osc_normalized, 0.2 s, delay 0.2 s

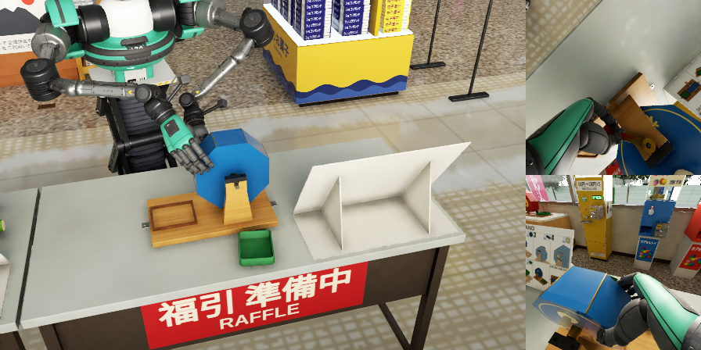R 680 19 202, 12 56 -82, 98 -21 0, 75, tips 15 3 124, 21 92 125, 4 93 125, -13 93 122, -28 89 109. L 563 76 103, 98 -21 0, -4 -16 99, 8, tips 14 -41 124, 21 -50 123, 4 -78 125, -13 -48 119, -28 -80 110. Base. Camera 1804 -356 951, -74 36 -57, 44 90 -1

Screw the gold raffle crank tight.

[0.000, 0.000, 0.000, 0.000, 0.000, 0.000, -0.25, 0.000, 0.000, 0.000, 0.000, 0.000, 0.000, 0.000, 0.000, 0.000, 0.000, 0.000, 0.000, 0.000, 0.000, 0.000, 0.019, 0.083, -0.009, 0.000, 0.000, 0.000, 1.00, 0.000, 0.000, 0.000, 0.000, 0.000, 0.000, 0.000, 0.000, 0.000, 0.000, 0.000, 0.000, 0.000, 0.000, 0.000, 0.000, 0.000, 0.000]
